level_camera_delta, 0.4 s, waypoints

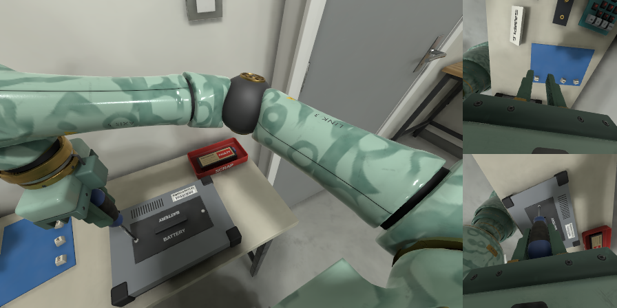R -220 304 151, 5 100 3, -31 -1 95, 29. L -482 335 69, 1 100 1, -45 -1 89, 24. Base. Camera 504, 0 73 68, 100 0 0

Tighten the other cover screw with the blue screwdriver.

R500507500500500500471 L500500500 B500500500
